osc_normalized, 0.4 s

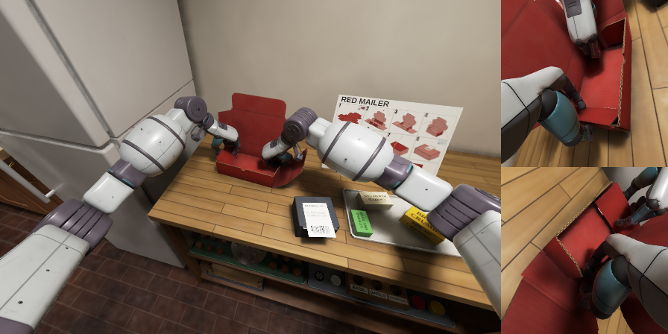R 774 -140 27, 20 -34 -92, 33 91 -27, 0, tips 25 44 133, 29 65 135, 9 55 78. L 831 81 55, 14 9 -99, -25 97 5, 20, tips 22 -31 152, 22 -88 154, 9 -54 87. Base. Head -2 44. Camera 193 -2 594, 71 -2 -70, -3 -100 0

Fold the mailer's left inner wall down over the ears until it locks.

[-0.001, -0.001, -0.005, 0.000, 0.000, 0.000, 1.00, 0.000, 0.000, 0.000, 0.000, 0.000, 0.000, 0.000, 0.000, 0.000, 0.002, 0.002, 0.001, -0.001, -0.001, -0.022, 0.73, 0.001, -0.009, 0.001, 0.000, 0.012, 0.003, 0.000, 0.000, 0.000, 0.000, 0.000, 0.000, 0.000, 0.000]
